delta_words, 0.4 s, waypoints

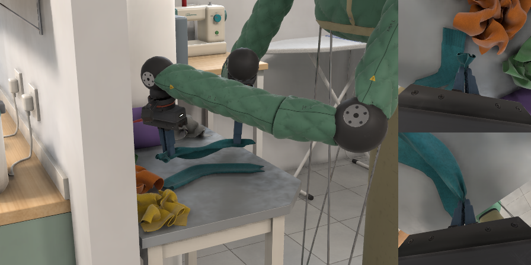R 97 485 1506, -7 100 0, 2 0 100, 4. L -87 484 1414, 8 99 11, -81 0 59, 5. Base. Camera 560, 0 30 96, 100 2 0

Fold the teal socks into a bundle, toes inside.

R right 10 down 20 near 15 tipaway 0 close 4 L right 10 down 20 near 20 tipaway 0 close 1 B500501500
